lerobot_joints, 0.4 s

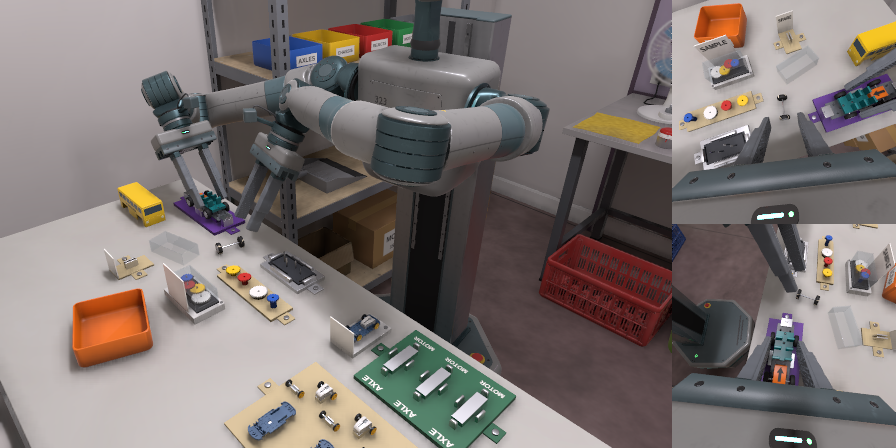R joints 46 64 -27 123 -74 87 -30, 479 -272 49, 7 57 -82, 99 -13 -1, 47. L joints 102 4 -91 121 -110 88 98, 502 -123 63, 48 -17 -86, -34 -94 0, 50. Torso joints 560. Base. Camera 1085 583 589, -67 -54 -52, -63 78 0
{"right_j1.pos": 46.4, "right_j2.pos": 64.5, "right_j3.pos": -27.4, "right_j4.pos": 123.4, "right_j5.pos": -74.4, "right_j6.pos": 87.4, "right_j7.pos": -29.9, "right_grip.pos": 37, "left_j1.pos": 101.9, "left_j2.pos": 4.4, "left_j3.pos": -90.5, "left_j4.pos": 120.8, "left_j5.pos": -110.4, "left_j6.pos": 88.2, "left_j7.pos": 98.3, "left_grip.pos": 39, "t1.pos": 560.2, "forward.pos": 0.0, "left.pos": 0.0, "turn_left.pos": 0.0}

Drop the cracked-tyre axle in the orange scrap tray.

{"right_j1.pos": 48.3, "right_j2.pos": 64.4, "right_j3.pos": -27.1, "right_j4.pos": 123.0, "right_j5.pos": -72.9, "right_j6.pos": 88.8, "right_j7.pos": -29.2, "right_grip.pos": 42, "left_j1.pos": 101.0, "left_j2.pos": 4.3, "left_j3.pos": -91.4, "left_j4.pos": 120.3, "left_j5.pos": -111.6, "left_j6.pos": 87.7, "left_j7.pos": 98.0, "left_grip.pos": 31, "t1.pos": 560.2, "forward.pos": 0.0, "left.pos": 0.1, "turn_left.pos": 0.0}
